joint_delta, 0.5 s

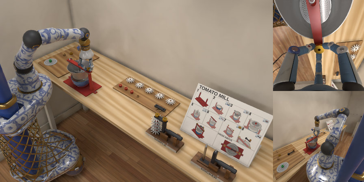R joints -63 -40 -95 112 -43 71 39, 286 -323 990, -1 -1 -100, 58 -81 0, 23, tips 0 -18 146, 18 10 146, -16 11 145. Torso joints 509. Base. Camera -927 -1212 1987, 71 32 -63, 40 -91 0

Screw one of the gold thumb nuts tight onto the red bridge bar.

R482502482488503498526504t500497500i502500500m498501500 B500500500
